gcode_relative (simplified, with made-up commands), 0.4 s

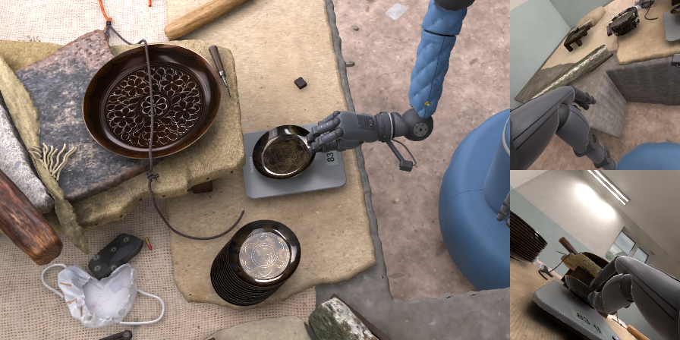R 407 -455 53, 59 -60 -54, 38 -38 84, 0, tips 17 43 122, 24 54 125, 6 54 124, -14 43 57. L 285 -43 110, -7 0 -100, -100 0 7, 96, tips 17 13 122, 29 -106 123, 6 -107 125, -18 -107 121. Camera 1073 64 1420, -34 -37 -86, -63 77 -8

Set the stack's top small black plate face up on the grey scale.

T1 G91 G1 X1.0 Y-0.2 Z-12.0 A3.3 B3.0 C0.0 S0.0
